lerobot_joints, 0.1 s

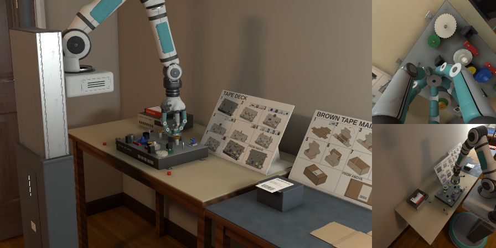R joints 22 37 128 -1 15 -96, 420 -148 934, 0 -1 -100, 25 97 -1, 22, tips 0 -18 147, 17 -6 146, 11 16 146, -12 17 146, -18 -5 146. Torso joints 843. Base. Camera -733 -1685 1484, 60 75 -26, 78 -62 0
{"j1.pos": 22.2, "j2.pos": 37.4, "j3.pos": 127.6, "j4.pos": -1.2, "j5.pos": 15.0, "j6.pos": -96.4, "grip.pos": 14, "thumb_x.pos": 0.0, "thumb_y.pos": -17.5, "thumb_z.pos": 146.6, "index_x.pos": 17.0, "index_y.pos": -5.5, "index_z.pos": 146.1, "middle_x.pos": 11.0, "middle_y.pos": 15.7, "middle_z.pos": 146.0, "ring_x.pos": -12.0, "ring_y.pos": 16.8, "ring_z.pos": 146.3, "little_x.pos": -17.8, "little_y.pos": -5.4, "little_z.pos": 146.3, "t1.pos": 842.9, "forward.pos": 0.0, "left.pos": 0.0, "turn_left.pos": 0.0}

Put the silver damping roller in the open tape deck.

{"j1.pos": 14.6, "j2.pos": 36.8, "j3.pos": 129.2, "j4.pos": 0.0, "j5.pos": 13.9, "j6.pos": -89.9, "grip.pos": 5, "thumb_x.pos": 0.0, "thumb_y.pos": -7.5, "thumb_z.pos": 141.4, "index_x.pos": 4.2, "index_y.pos": -0.8, "index_z.pos": 138.9, "middle_x.pos": 2.9, "middle_y.pos": 4.4, "middle_z.pos": 138.6, "ring_x.pos": -3.4, "ring_y.pos": 4.5, "ring_z.pos": 138.9, "little_x.pos": -4.6, "little_y.pos": -1.8, "little_z.pos": 139.1, "t1.pos": 842.8, "forward.pos": -0.1, "left.pos": 0.0, "turn_left.pos": 0.0}
